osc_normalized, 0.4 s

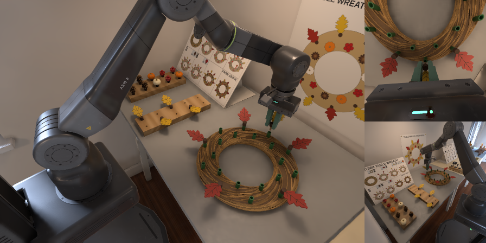R 644 -268 96, 0 -1 -100, -11 99 -1, 13. Base. Camera 71 -503 618, 46 58 -67, 77 -64 -3

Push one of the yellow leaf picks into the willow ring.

[0.005, -0.002, -0.016, 0.005, 0.004, 0.002, 0.82, 0.000, 0.000, 0.000]
